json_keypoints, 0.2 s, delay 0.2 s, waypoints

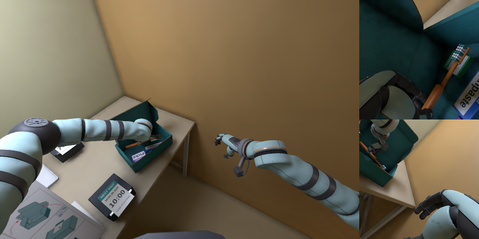R 419 -181 980, 22 9 -97, 89 38 24, 43, tips 12 11 104, 18 67 106, 3 67 106. L 559 195 862, -9 23 -97, -94 -35 1, 8, tips 14 -25 104, 18 -46 106, 4 -46 105. Base. Head -2 40. Camera 112 -4 1441, 72 -3 -69, -3 -100 0
{"right": {"points": [392.0, -192.5, 1096.4, 390.3, -193.4, 972.3, 447.0, -169.5, 987.5], "thumb": [12.4, 11.2, 104.3], "index": [17.8, 67.2, 105.7], "middle": [3.4, 67.1, 105.6]}, "left": {"points": [569.9, 167.5, 978.4, 545.7, 189.7, 862.1, 572.4, 199.6, 861.9], "thumb": [13.6, -25.1, 104.1], "index": [18.3, -46.4, 105.8], "middle": [3.7, -46.1, 105.0]}, "base": [0.0, 0.0, 0.000], "head": [-0.034, 0.695]}

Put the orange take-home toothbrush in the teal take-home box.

{"right": {"points": [391.3, -192.6, 1096.1, 390.7, -193.5, 972.1, 446.7, -169.8, 987.6], "thumb": [12.8, 11.4, 104.9], "index": [17.8, 67.7, 105.7], "middle": [3.3, 67.3, 105.6]}, "left": {"points": [568.4, 170.4, 936.2, 549.1, 193.8, 819.7, 567.8, 200.8, 819.7], "thumb": [14.8, -36.1, 101.0], "index": [17.4, -40.4, 103.3], "middle": [3.2, -42.4, 103.3]}, "base": [0.0, 0.1, 0.000], "head": [-0.042, 0.700]}
